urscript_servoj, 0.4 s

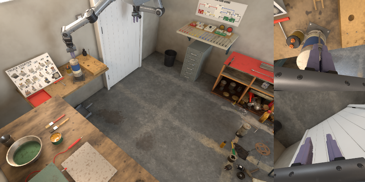R joints -30 8 -8 126 32 -95 -1, 250 -264 317, 0 0 -100, 34 94 0, 35. L joints 2 61 -7 40 -64 -15 -164, 254 729 256, 0 0 -100, -38 -92 -1, 9. Torso joints 770. Base. Camera -1212 1425 1266, 45 -53 -72, -76 -65 1
servoj([-0.5297, 0.1376, -0.1356, 2.1946, 0.5590, -1.6608, -0.0222]) # right
rq_move(161) # right
servoj([0.0336, 1.0636, -0.1136, 0.6916, -1.1197, -0.2606, -2.8645]) # left
rq_move(231) # left
set_torso([0.770])
set_base([0.000, 0.000, 0.0000])

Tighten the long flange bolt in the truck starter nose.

servoj([0.0296, 1.0653, -0.1106, 0.6963, -1.1212, -0.2605, -2.8612]) # left
rq_move(191) # left
